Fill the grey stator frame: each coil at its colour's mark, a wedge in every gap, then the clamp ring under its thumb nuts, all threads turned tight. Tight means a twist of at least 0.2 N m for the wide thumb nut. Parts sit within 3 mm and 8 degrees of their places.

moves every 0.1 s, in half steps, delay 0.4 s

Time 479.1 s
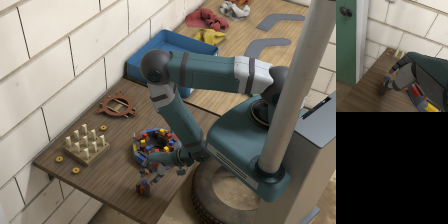C543 R496778461460587471423485562014t515526625i516568626m506543574e501659468

hold
hold
hold
R490504505506496495500
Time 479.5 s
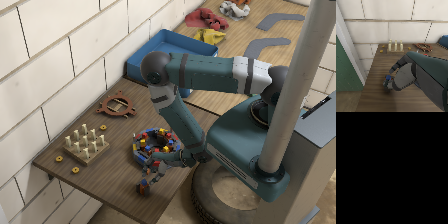C543 R497778461451577460437500578014t515526625i516568626m506543574e501662469

R480512511509494490500
R483522509
R493528504
R500524500
R502518501
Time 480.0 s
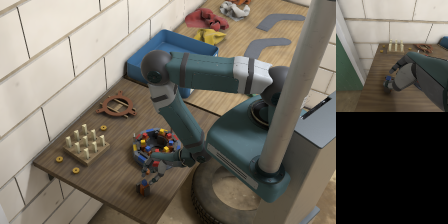C543 R495779462453579461436500577014t515526625i516568626m506543574e501661470

hold
hold
R500500500
Rt500506500i500494500
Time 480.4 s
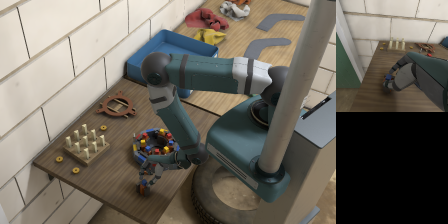C543 R494784463455581462435500576014t515526625i516568626m506543574e501663470

hold
Rt500506500i500494500
Rt500505500i500493500
Rt500501500i500494500
Rt500501499i500496499
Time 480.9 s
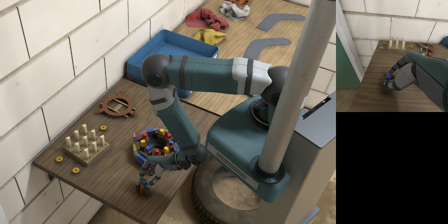C543 R494785463455581462435500576010t515529625i516565626m506543574e501664470

Rt500506498i501494498m500500499
Rt501512497i502489496m500500497
Rt501515496i502486495
Rm500500497
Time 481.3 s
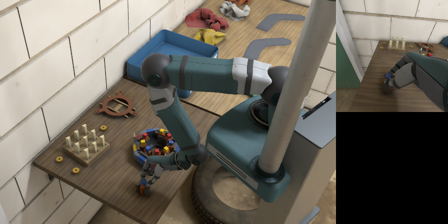C543 R494784463455581462435500576005t515532625i515560626m506543574e501664470

Rt501514496m500500497
Rm500500497
Rm500500497
hold
Rm500500497
R499490502
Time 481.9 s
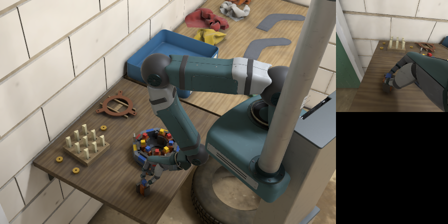C543 R494785463455581462435500576003t515533625i516559626m506544570e501664470

R501476504501500498500
R500452521502504494500m500500497
R500424550504508487500
R500406584509512478500
R501406607511512472500m500501498
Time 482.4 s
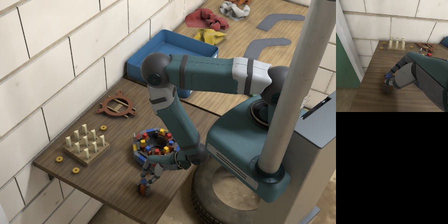C543 R494783463455581462435500576003t515533625i516559626m506544566e501663470

R501426620510510467500
R502454624510504466500
R499476627510498466500
R499490627510490466500
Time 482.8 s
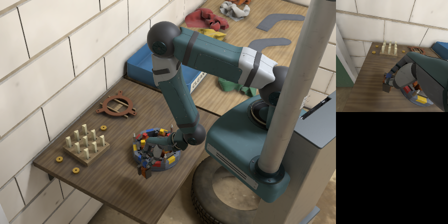C543 R494768476463587468440504580003t514533625i516559626m506544564e505643478

R499494627510482467500
R500496625512474468500
R501496607510476474500
R504500576505486485500
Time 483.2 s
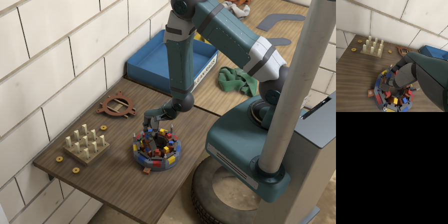C543 R494760501485596475443512581003t514533625i516559626m506545563e520620491

R505502545499506496500t503514495
R508506521493528508500
R508508509491542516500
R509510505488546517500
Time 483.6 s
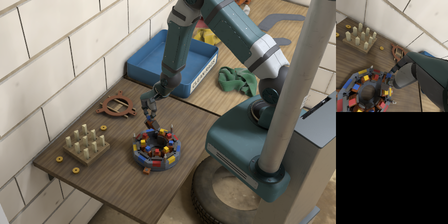C543 R495760524508598481434520573003t514533625i516559626m506545563e528618501

R507508504491538516500
R506508502495526511500
R504510499498514506500
R502516501
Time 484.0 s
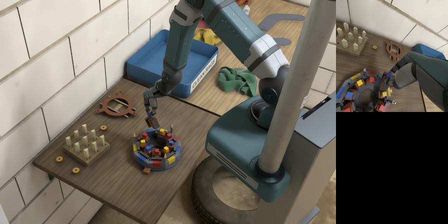C543 R495762528497597475449520584003t515533624i516559626m506545563e530620504

R502518501
R500516500
R502510501500500500500
hold
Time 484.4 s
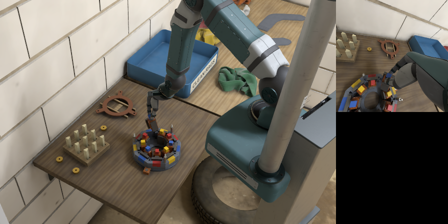C543 R496764528486595472462521590003t515533624i516559626m506545563e530622506

hold
hold
hold
hold
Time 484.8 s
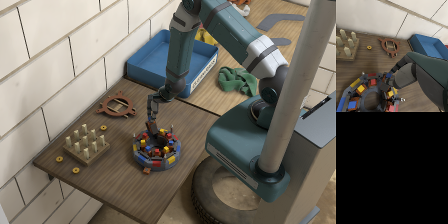C543 R496768528486595472462521590003t515533624i516559626m506545563e529626507

R498496499501494496500
R498496499504486495500
R496498499505476489500
R496498499507468485500
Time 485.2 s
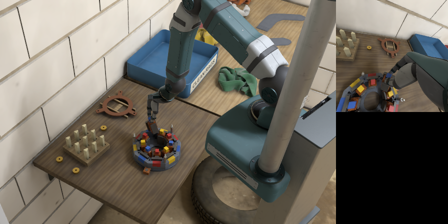C543 R496768528486595472462521590003t515533624i516559626m506545563e529626507

R494496498509462484500
R494496498510462486500
R496498499510468488500
R501498498507478492500
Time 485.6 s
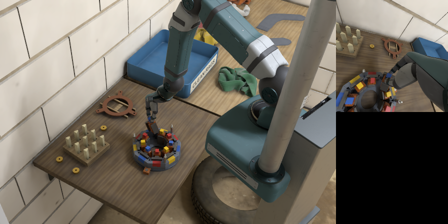C543 R496768528495596474452521585003t515533624i516559626m506545563e528625507

R502498501500500500500
R504498501494520507500
R506498502491534510500
R508498502488540513500
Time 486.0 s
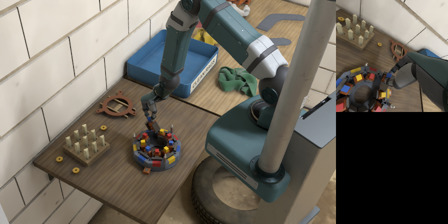C543 R495768528510598481434521573003t515533624i516559626m506545563e528625505

R510498503490540514500
R510498503491538516500
R508498502492534514500
R508500502494528513500
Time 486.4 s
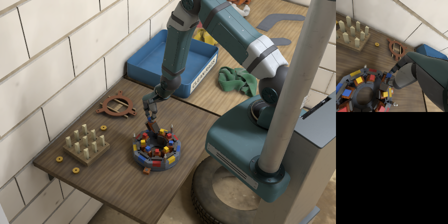C543 R496768528502597476445521581003t515533624i516559626m506545563e528625506

R505502504498516508500
R504506501499508504500
R500508500
R500510500
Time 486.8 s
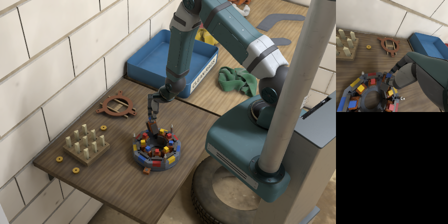C543 R496768528484594471466523591003t515533624i516559626m506545563e529625507

hold
R502500501
hold
hold
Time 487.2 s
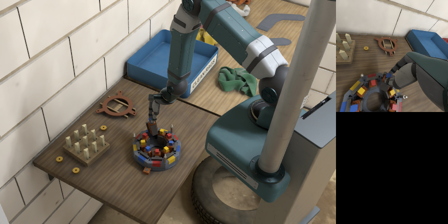C543 R497769528480594471471522593003t515533624i516559626m506545563e529627508

hold
hold
hold
R500498500501494496500
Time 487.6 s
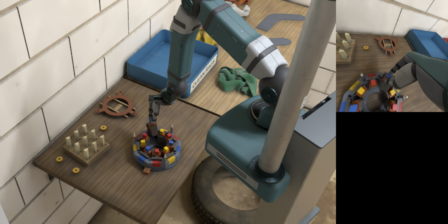C543 R497770528480594471471522593003t515533624i516559626m506545563e528628508

R498496499502488494500
R496496501503480490500
R496496501504472487500
R496498499507466485500
R496498499508464486500
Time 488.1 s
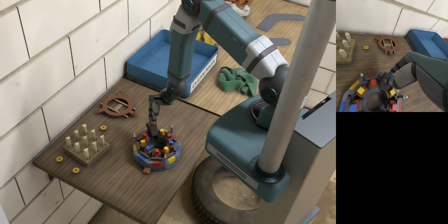C543 R497770528481594471469522593003t515533624i516559626m506545563e528628508

R495498496508462486500
R495496496508464486500
R497496497507470490500
R498498499506480493500
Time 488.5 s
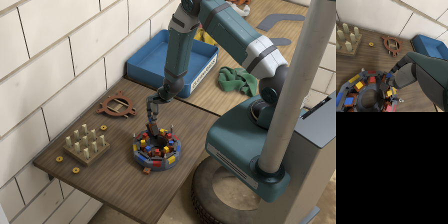C543 R496770528495596472455522586003t515533624i516559626m506545563e528627508

R502498501500500500500
R504498501494518505500
R506498502491530510500
R506498502492536512500
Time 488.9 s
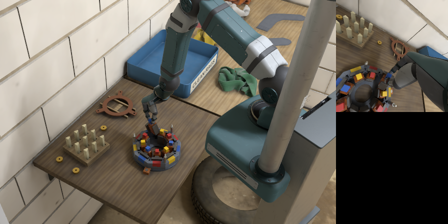C543 R496770528510597479436523574003t515533624i516559626m506545563e527627506

R505498504492538514500t502513496i503485495
R506498502492536514500
R506498502493534515500
R506498502494530513500
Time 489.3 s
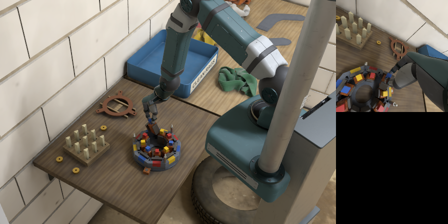C543 R496770528506597476442523578003t515533624i516559626m506545563e527627507

R506498502497520510500
R504500501498512506500
hold
hold
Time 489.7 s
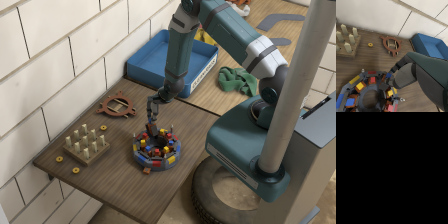C543 R496770528488595471462523590003t515533624i517559626m506545563e528627508

hold
hold
hold
hold
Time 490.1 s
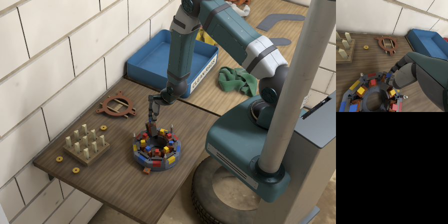C543 R497770528480594471471523593003t515533624i517559626m506545563e528628508

hold
hold
R500498500499502502500
R498498499
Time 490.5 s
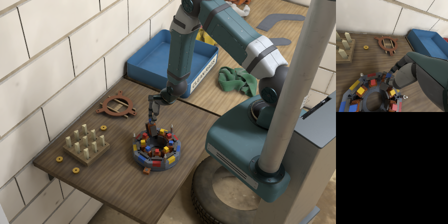C543 R497770528481594471470523593003t515533624i517559626m506545563e528628509

R499500498
R498500499
R499500502t503513496
R499502502
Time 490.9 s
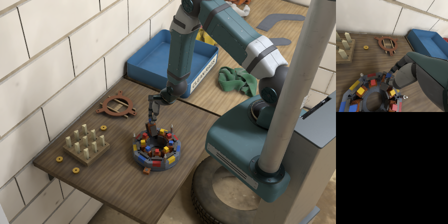C543 R497770528480594471471523593003t515533624i517559626m506545563e528628509

R499502504
R497502503
R496502505
R497502503
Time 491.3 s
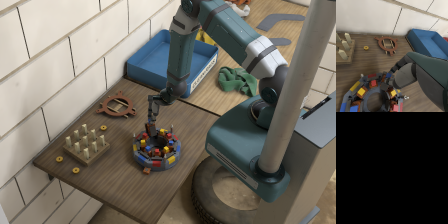C543 R496771529480593471471523593003t515533624i517559626m506545563e528629509

R498502501
R501502498501500502500
R504504495505500506500
R506504493505502506500
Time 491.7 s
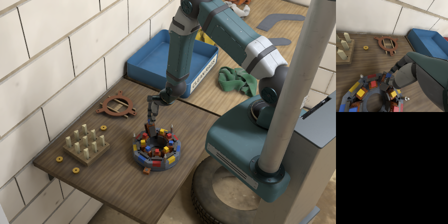C543 R496772529480593471471523593003t516533624i517559626m506545563e528630509

R505502497
hold
hold
R501500498502500501500
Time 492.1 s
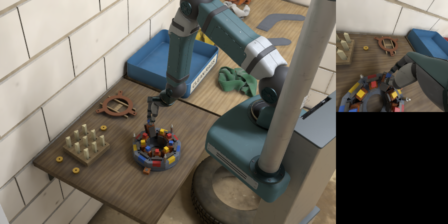C543 R496773529478594472471521593003t516533624i517559626m506545562e527631509

R507504492505500506500
R514510488509502511500
R515516486512502514500
R512520489514502517500
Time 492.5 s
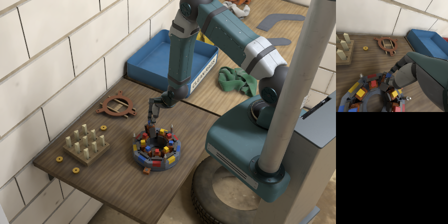C543 R496773529477593473471520594003t516533624i517559626m506545562e527632509

R509524490514502517500
R506528493512502516500t503510497i501489496
R504524495511502512500t501503499i500496499
R503516497508500509500t500499500i500501500
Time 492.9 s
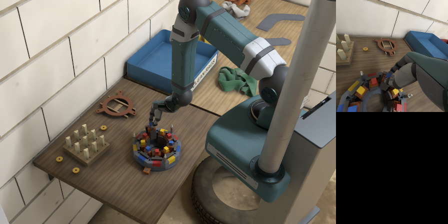C543 R498775527470593479471512595004t516533624i517559626m506545562e526636510

R502508499t500497500i500503500
Rt500495500i500505500
Rt500494500i499507499m500499505
Rt500497500i499505499m500499504
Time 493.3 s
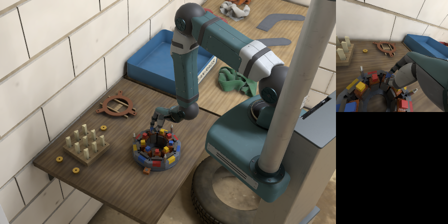C543 R499781526460591488471500596004t516533624i517559626m506545562e525647512

Ri499502500m500500506
R500490500i499500500m500501505
R500468500
R500450500m500501503
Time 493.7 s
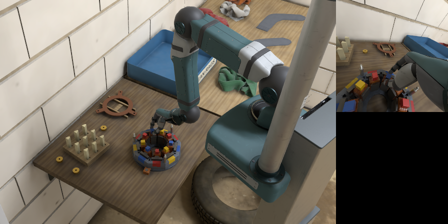C543 R499782526458590489471498596011t516528624i516564626m506545563e524649512

R500442500i500499500m500500502
R500450500
R500472500m500500502
Rm500500502
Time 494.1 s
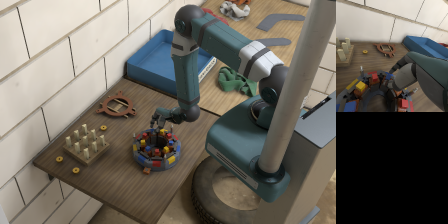C543 R499779526459590489471498596013t516527624i515567626m507545570e525646512

hold
Rm500499501
Rt499500500i500501500
Rt499494501i500509501m499500506
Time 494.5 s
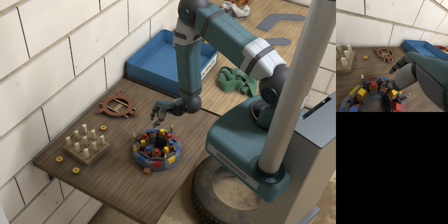C543 R499769526459590489471498596013t516527624i515566626m507545572e526636510

Rt499480502i502522502m498505527
Rt500470501i506532500m497536547
Rt501468498i506527498m497557543
Rt501478496i506518497m499550524
Ri504510498m504530504
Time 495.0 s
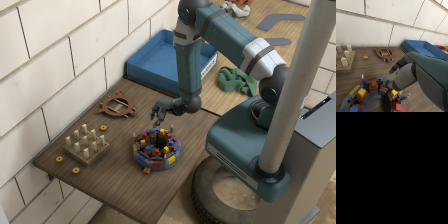C543 R499770526459590489471498596018t515524625i515571626m506544577e526636510

Rm504514500
hold
hold
B505500506
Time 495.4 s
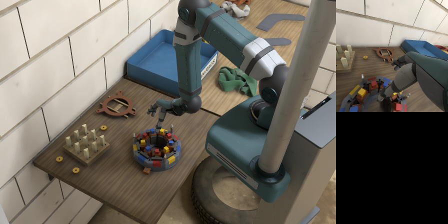C543 R499770526459590489471498596094t516491624i522603625m503596626e526636510

B516500519
R498500501 B526501532
R495502503 B527501534
B518500521
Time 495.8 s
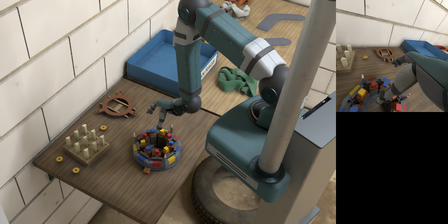C543 R499770526459590489471498596096t515488623i524604625m507606626e526636510

hold
hold
R504498499
hold
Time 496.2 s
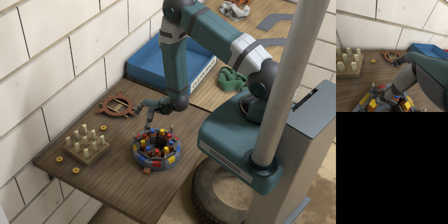C543 R485770525460590486463499593096t516488623i524604625m507606626e515636511

hold
hold
hold
hold
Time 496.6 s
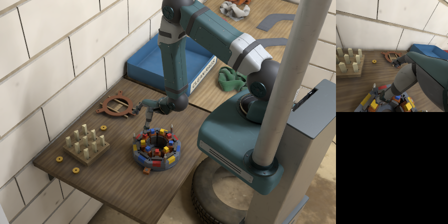C543 R485769524460590486463498593096t516488623i524604625m507606626e514636512

hold
hold
hold
R500498500
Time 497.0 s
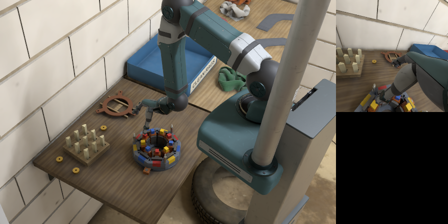C543 R485769525460590486463498593096t516488623i524604625m507606626e514636512

Re503498497
Re506498495
Re508498494
Re509496492
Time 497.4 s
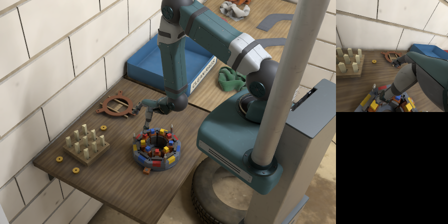C543 R485769525460590486463498593096t516488623i524604625m507606626e514636512

R500498500e511498491
Re514498489
Re514498488
Re517498486
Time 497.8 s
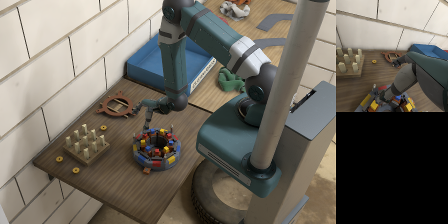C543 R485769525460590486463498593096t516488623i524604625m507606626e515636511

Re517498484
Re519500485
Re520500483
R500500500e520500483
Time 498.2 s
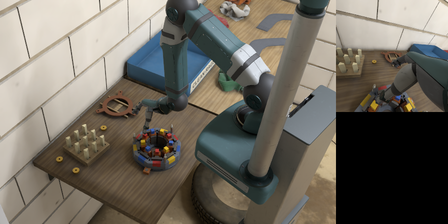C543 R485769525460590486463498593096t516488623i524604625m507606626e517636509

Re517502484
Re516502488
Re514502489
R500502500e509502492
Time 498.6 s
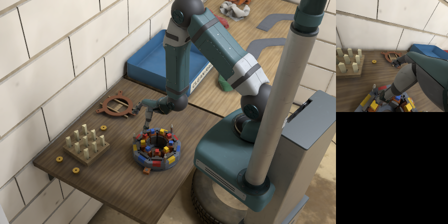C543 R485769525460590486463498593096t516488623i524604625m507606626e521636506

R500502500e506502495
hold
hold
hold
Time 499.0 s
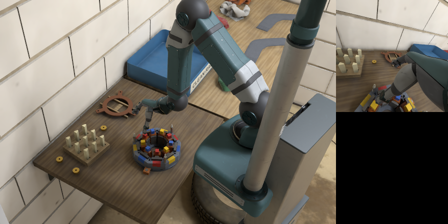C543 R485769525460590486463498593096t516488623i524604625m507606626e525636503

hold
R480504498482510497500t500504501i500498500m500498499
R454510494462522493500t500518502i500488501m500488500
R419516490439540486500m500489500
R394522485426558476500t500514501i500492499m500488500
